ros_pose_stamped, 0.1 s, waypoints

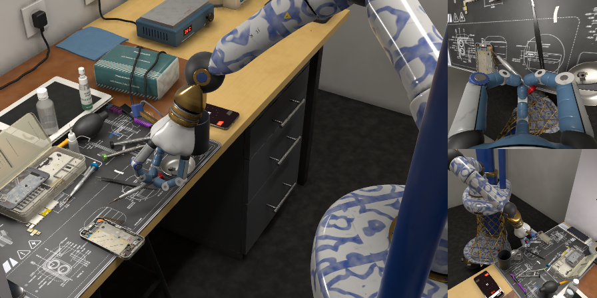R 420 400 44, -8 47 -88, 27 -84 -47, 6, tips 0 -11 132, 10 5 132, -9 6 132. Camera -464 493 822, 76 -21 -62, -26 -97 0
pose: {position: {x: 0.4203, y: 0.4000, z: 0.0439}, orientation: {x: -0.959, y: -0.144, z: 0.007, w: 0.245}}
gripper: {position: 0.0062}
thumb: {thumb_x: 0.0000, thumb_y: -0.0113, thumb_z: 0.1316}
index: {index_x: 0.0102, index_y: 0.0053, index_z: 0.1317}
middle: {middle_x: -0.0089, middle_y: 0.0056, middle_z: 0.1318}

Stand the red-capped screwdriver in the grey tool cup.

pose: {position: {x: 0.4264, y: 0.3955, z: 0.0622}, orientation: {x: -0.958, y: -0.173, z: -0.009, w: 0.228}}
gripper: {position: 0.0000}
thumb: {thumb_x: 0.0000, thumb_y: -0.0111, thumb_z: 0.1313}
index: {index_x: 0.0024, index_y: 0.0038, index_z: 0.1266}
middle: {middle_x: -0.0010, middle_y: 0.0045, middle_z: 0.1268}
